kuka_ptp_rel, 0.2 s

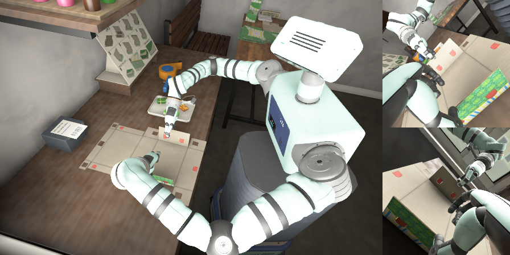R joints 63 59 -47 110 106 -61 -3, 507 -90 72, 4 17 -98, 28 94 17, 28, tips 13 11 90, 13 67 92, 5 36 62. L joints 71 40 -40 74 137 -99 -37, 558 85 71, -5 -17 -98, 27 95 -18, 27, tips 12 -12 90, 13 -67 92, 5 -37 63. Torso joints 156. Base. Camera 485 507 725, -7 -70 -71, -100 2 8

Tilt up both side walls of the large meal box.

R: PTP_REL {A1 1.71, A2 -2.04, A3 -0.52, A4 -0.67, A5 -1.42, A6 0.15, A7 1.79}
R: GRIP(27.8)
L: PTP_REL {A1 0.75, A2 -0.92, A3 -0.45, A4 1.41, A5 -0.76, A6 1.25, A7 1.97}
L: GRIP(28.3)
L: SET_thumb({thumb_x 0.0, thumb_y 1.4, thumb_z 0.1})
